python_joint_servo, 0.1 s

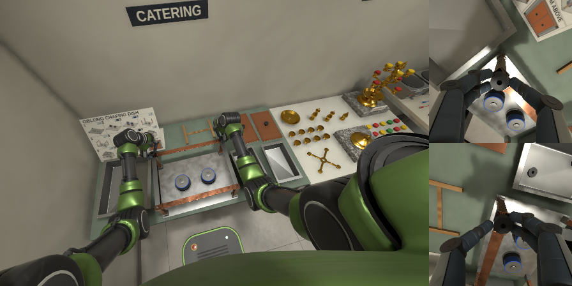R joints -1 16 81 14 -61 155, 627 -194 204, -2 -3 -100, -92 -38 3, 26, tips 0 -20 145, 12 22 147, -12 22 146. L joints 3 17 80 28 -70 128, 622 203 205, 0 5 -100, 70 -71 -3, 25, tips 0 22 145, 12 -20 146, -12 -21 146. Torso joints 835. Base. Camera 101 -17 1026, 51 -13 -85, -25 -97 0
right.servo_j([-0.017, 0.274, 1.420, 0.241, -1.061, 2.710])
right.gripper.move(0.026)
right.move_thumb(0.000, -0.020, 0.145)
right.move_index(0.012, 0.022, 0.147)
right.move_middle(-0.012, 0.022, 0.146)
left.servo_j([0.046, 0.296, 1.394, 0.488, -1.228, 2.236])
left.gripper.move(0.025)
left.move_thumb(0.000, 0.022, 0.145)
left.move_index(0.012, -0.020, 0.146)
left.move_middle(-0.012, -0.021, 0.146)
torso.move(0.835)
base.move(0.000, 0.000, 0.000)

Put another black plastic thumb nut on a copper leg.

right.servo_j([-0.017, 0.273, 1.421, 0.241, -1.061, 2.710])
right.gripper.move(0.029)
right.move_thumb(0.000, -0.022, 0.145)
right.move_index(0.012, 0.024, 0.147)
right.move_middle(-0.012, 0.024, 0.146)
left.servo_j([0.046, 0.295, 1.396, 0.487, -1.229, 2.236])
left.gripper.move(0.026)
left.move_thumb(0.000, 0.022, 0.144)
left.move_index(0.012, -0.021, 0.146)
